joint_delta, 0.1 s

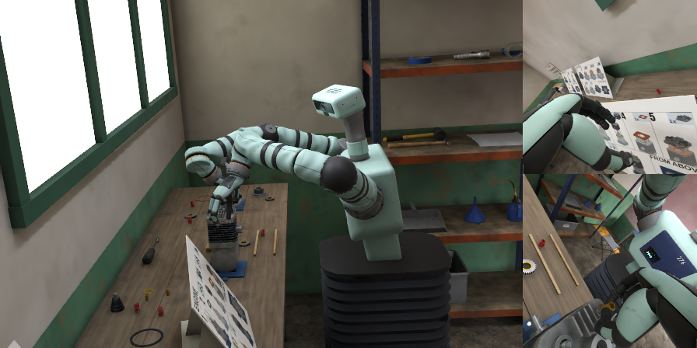R joints 124 17 -110 47 -93 152 -34, 476 -6 223, 1 0 -100, -95 -32 -1, 1, tips 15 30 90, 16 49 92, 5 37 53. L joints 151 96 -120 116 -141 121 -123, 448 401 331, 9 2 -100, -49 -87 -6, 44, tips 13 -10 105, 18 -67 105, 4 -68 105. Torso joints 227. Base. Camera 225 1893 886, 7 -96 -28, -100 -5 -7

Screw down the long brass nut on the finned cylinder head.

R408584684554570346939499t501502499i501494497m500500500 L499499500499501499500501t500500500i500500500m500500500 B500500500
